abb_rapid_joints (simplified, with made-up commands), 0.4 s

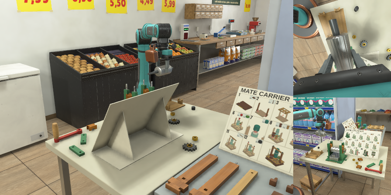R joints 14 -4 91 0 93 55, 600 -131 1086, 0 0 -100, 93 36 0, 55. Base. Camera 1889 -863 1401, -85 42 -31, 44 90 0
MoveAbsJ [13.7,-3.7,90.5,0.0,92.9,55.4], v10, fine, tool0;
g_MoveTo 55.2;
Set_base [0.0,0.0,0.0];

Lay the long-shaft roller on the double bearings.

MoveAbsJ [23.8,3.1,82.1,0.0,94.5,45.3], v300, fine, tool0;
g_MoveTo 45.3;
Set_base [-0.1,0.1,0.0];
